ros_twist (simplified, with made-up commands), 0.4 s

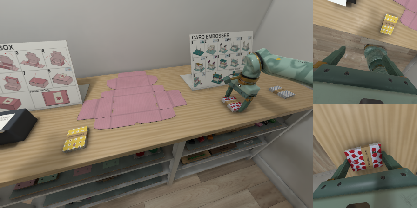R 540 -516 22, 1 -3 -100, 100 -7 1, 91. L 444 316 221, -1 0 -100, 0 -100 0, 110. Base. Head -16 42. Camera 228 -23 406, 71 -20 -67, -28 -96 0

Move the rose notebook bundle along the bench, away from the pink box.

right_twist: {linear: {x: -0.001, y: -0.002, z: -0.010}, angular: {x: 0.01, y: 0.00, z: 0.00}}
right_gripper: {position: 0.110}
left_twist: {linear: {x: 0.000, y: 0.000, z: 0.000}, angular: {x: 0.00, y: 0.00, z: 0.00}}
left_gripper: {position: 0.110}
cmd_vel: {linear: {x: 0.000, y: 0.000}, angular: {z: 0.000}}
head: {pan: 0.00, tilt: 0.00}
